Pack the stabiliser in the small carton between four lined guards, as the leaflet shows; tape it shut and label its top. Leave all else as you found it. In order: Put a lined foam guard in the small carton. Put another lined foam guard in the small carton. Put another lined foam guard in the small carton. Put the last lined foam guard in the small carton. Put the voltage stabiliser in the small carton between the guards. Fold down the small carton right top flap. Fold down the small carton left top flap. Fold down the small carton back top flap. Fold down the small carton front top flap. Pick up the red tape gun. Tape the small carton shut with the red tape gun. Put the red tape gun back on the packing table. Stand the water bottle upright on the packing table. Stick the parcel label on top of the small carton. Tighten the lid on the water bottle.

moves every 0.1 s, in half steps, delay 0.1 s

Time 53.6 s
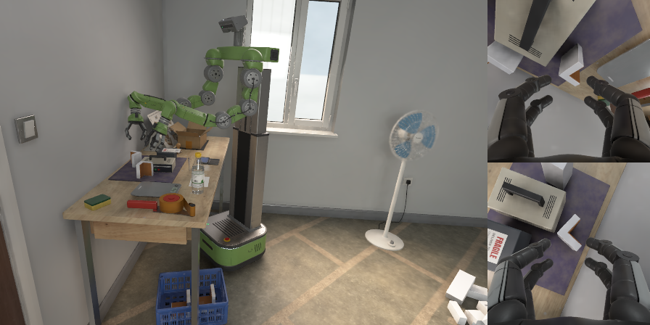C519 R337626686511590458410492458053t518465647i518534647m482534647r482465647e401579743 L376627641462588471565503424053t518535647i518466647m482466647r482535647e473588678

hold
hold
R507510485501498498500 L490510489501498498500
R512524470503498495500 L478524479503498495500
R515540453507498493500 L465538466504498490500
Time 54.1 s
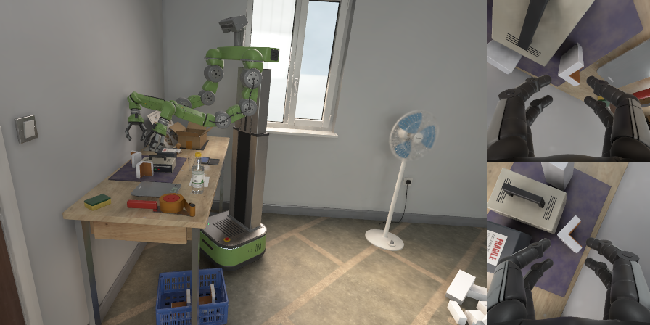C519 R338628683513590459410494457053t518465647i518534647m482534647r482465647e400579741 L373629639464589471566502425053t518535647i518466647m482466647r482535647e470587676

R515550446507498493500 L459548460504500490500
R512558458506500494500 L466554467503500492500
R510560476 L483558482
R503496499500500500500 L507488504499500502500
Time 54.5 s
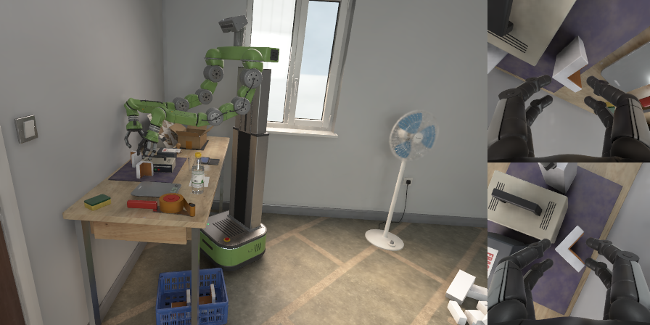C519 R340635676517591463410499456053t518465647i518534647m482534647r482465647e398578736 L367639633470591473567500425053t518535647i518466647m482466647r482535647e461583673

R504500500500500500500
L507474507
hold
hold
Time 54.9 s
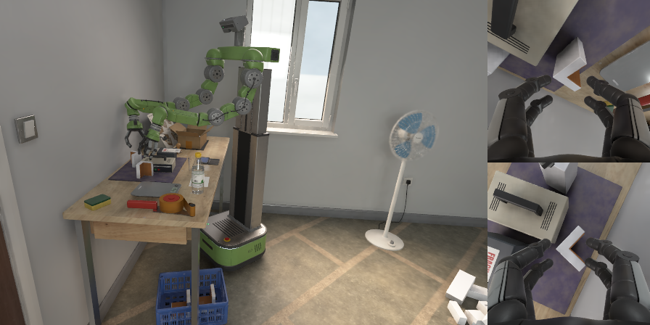C519 R340635676517591462410498456053t518465647i518534647m482534647r482465647e398578736 L368636634469591472566500425053t518535647i518466647m482466647r482535647e462583673

R503490495510500504500 L495482497
R505478492522500509500 L493472496503500499500
R504472486535500515500 L493494493
R505478484539500517500 L494530494
